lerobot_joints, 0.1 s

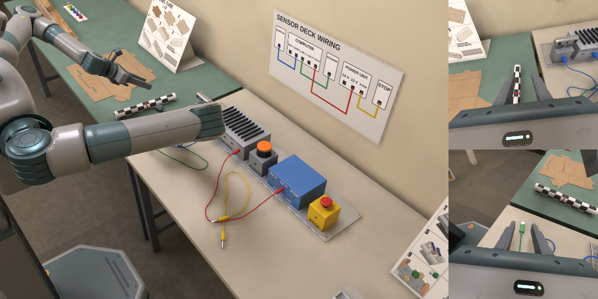R joints 89 17 -127 96 -22 20 -90, 506 115 65, -23 74 -63, 96 29 0, 44. L joints 85 65 -108 134 20 -67 -90, 611 319 165, 76 0 -65, 1 -100 0, 45. Torso joints 742. Base. Camera 42 -1052 1100, 43 60 -68, 81 -59 -1
{"right_j1.pos": 89.4, "right_j2.pos": 16.8, "right_j3.pos": -126.6, "right_j4.pos": 96.1, "right_j5.pos": -21.5, "right_j6.pos": 20.4, "right_j7.pos": -90.0, "right_grip.pos": 34, "left_j1.pos": 85.0, "left_j2.pos": 64.7, "left_j3.pos": -108.2, "left_j4.pos": 133.9, "left_j5.pos": 20.0, "left_j6.pos": -67.1, "left_j7.pos": -89.8, "left_grip.pos": 35, "t1.pos": 742.3, "forward.pos": 0.0, "left.pos": 0.0, "turn_left.pos": 0.0}

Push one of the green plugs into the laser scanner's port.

{"right_j1.pos": 87.2, "right_j2.pos": 14.9, "right_j3.pos": -126.9, "right_j4.pos": 94.3, "right_j5.pos": -22.1, "right_j6.pos": 18.7, "right_j7.pos": -90.0, "right_grip.pos": 28, "left_j1.pos": 85.0, "left_j2.pos": 64.7, "left_j3.pos": -108.2, "left_j4.pos": 133.9, "left_j5.pos": 20.0, "left_j6.pos": -67.1, "left_j7.pos": -89.8, "left_grip.pos": 35, "t1.pos": 742.3, "forward.pos": 0.0, "left.pos": 0.0, "turn_left.pos": 0.0}
